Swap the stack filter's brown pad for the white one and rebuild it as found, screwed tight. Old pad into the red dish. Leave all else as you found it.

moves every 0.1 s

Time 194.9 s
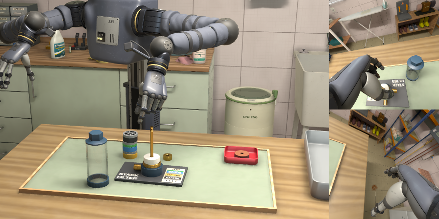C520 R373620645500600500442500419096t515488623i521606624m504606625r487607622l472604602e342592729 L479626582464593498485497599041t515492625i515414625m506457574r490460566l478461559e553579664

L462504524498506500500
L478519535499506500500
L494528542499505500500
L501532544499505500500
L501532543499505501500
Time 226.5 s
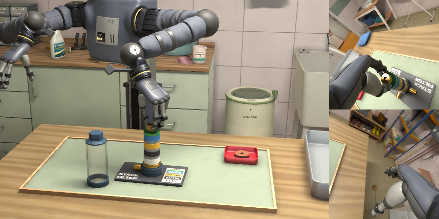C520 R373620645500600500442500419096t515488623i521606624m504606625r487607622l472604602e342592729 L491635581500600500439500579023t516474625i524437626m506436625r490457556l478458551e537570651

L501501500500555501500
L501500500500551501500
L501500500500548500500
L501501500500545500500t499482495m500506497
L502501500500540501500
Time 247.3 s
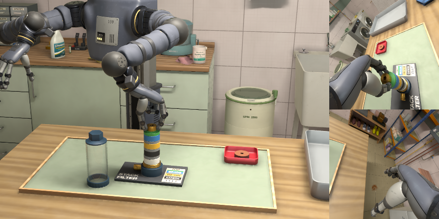C520 R373620645500600500442500419096t515488623i521606624m504606625r487607622l472604602e342592729 L491636581500600500403500476023t516473624i524435625m506435625r490460564l479461558e509575639

L501499500500552500500r500500497l501500497
L501499501500553501500r500500497l501500497e544491515
L501499500500553501500
L501499500500553500500r500500497l500500498
L501499500500553500500
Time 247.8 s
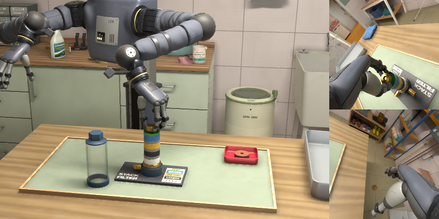C520 R373620645500600500442500419096t515488623i521606624m504606625r487607622l472604602e342592729 L491636581500600501427500568023t516473624i524436625m506435625r490460560l479461554e532572647

L501500500500553501500t500483495r500499497l500499498
L501500500500553501500
L501499501499553501500
L501499500499550501500t499483495r499499498l500499499
L501500500500545500500
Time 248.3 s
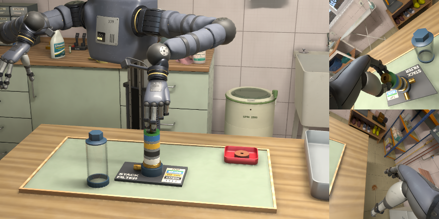C520 R373620645500600500442500419096t515488623i521606624m504606625r487607622l472604602e342592729 L491636581501600500514500599023t516472624i524435625m506435625r490459557l479460552e551578661

L501499500500541500500
L501500500500539501500i498510497r500498499l500499499
L501500500501537501500
L501500500501537501500
Re500501500 L501500500501537501500e490494490
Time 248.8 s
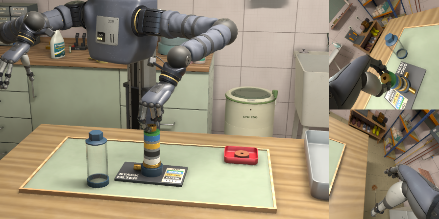C520 R373620645500600500442500419096t515488623i521606624m504606625r487607622l472604602e342592729 L491636581501600500575499566023t516472624i524435625m506435625r490457556l478458551e553579663

L501500500500538500500
L501499499500541500500
L501499499501546500500
L501500499501549501500
L501500499501551501500
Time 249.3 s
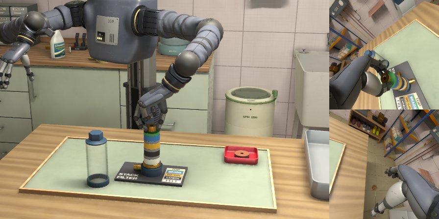C520 R373620645500600500442500419096t515488623i521606624m504606625r487607622l472604602e342592729 L491636581500600499599500490022t516472624i524435626m506434625r490457556l478458551e539577651

L500499500501548500500
L500500500501539500500t499485496m500508497
L500499500501528500500
L500499501501514499500
L500499501500504499500
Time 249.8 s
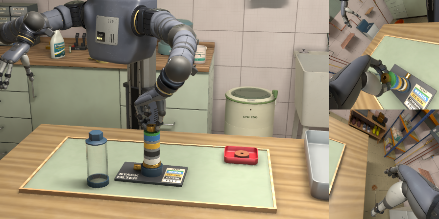C520 R373620645500600500442500418096t515488623i521606624m504606625r487607622l472604602e342592729 L491636581500600500581500442023t515472624i524435625m506435625r490457556l478458551e515580640

hold
hold
Lt500490497i499507498m500505498
L500499500501499500500t500498500i500502500m500501500
Lt500501500i500499500m500499500
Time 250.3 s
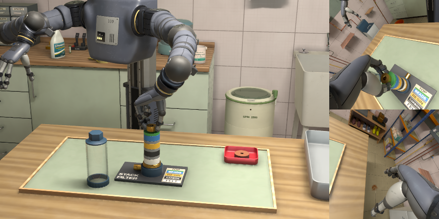C520 R373620645500600500442500419096t515488623i521606624m504606625r487607622l472604602e342592729 L491636581500600500582500442025t515473625i524434626m506434625r490457556l478458551e515580640

L500500500500499500500t500502500i500497500m500498500
L500500500500490500500t500503500i500497500m500497500
L500500500500478500500t500505500i500494500m500495500r500501501l500500501
Re500501500 L501499501500464500500t500506500i500494500m500494500r500502504l500501503e554491522
L501499501499454500500t500504500m500496500r500501503l501503504
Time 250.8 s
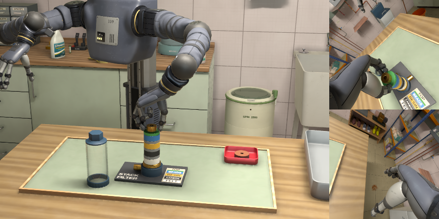C520 R373620645500600500442500418096t515488623i521606624m504606625r487607622l472604602e342592729 L491636581501600500598499478037t515479625i524427626m506427625r490458558l478459553e528578645

L501499502499450500500r500501506l500501504
L500499501499449501500l500501502
L499499500499453501500r500500502l500500502
L499500500500458501500r500500502
L499500500500461501500r500500502l501500502
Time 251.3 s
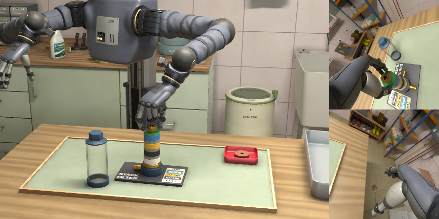C520 R373620645500600500442500419096t515488623i521606624m504606625r487607622l472604602e342592729 L491636581501600501581499559039t515480625i524426626m506427625r490459563l478461556e550578660

L499500501500461500500
L499499501500462500500r500500502l500500502
L500499500500461500500l500500502
L500500499499460500500r500501501
L500500499499459500500e491495492
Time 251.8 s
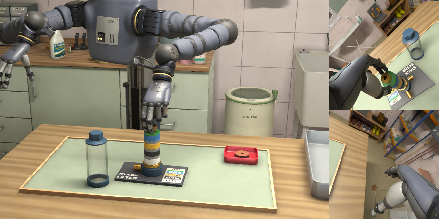C520 R373620645500600500442500419096t515488623i521606624m504606625r487607622l472604602e342592729 L491636581500600500522500598039t515480625i524426626m506427625r490459566l478461559e553579663

L500500499500455500500
L500499499500450500500e475490478
L499500500500447499500
L499499499500446499500e460489471
L500500500500446499500
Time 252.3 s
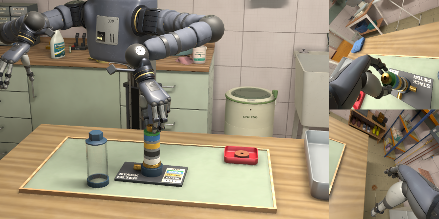C520 R373620645500600500442500419096t515488623i521606624m504606625r487607622l472604602e342592729 L491636581500600500435500576039t515480625i524426626m506427625r490460566l478461559e540574652

L500500500500446500500
L500500501501446500500e453497477
L500500500501446500500
L500499500501446499500
L500501501501446500500
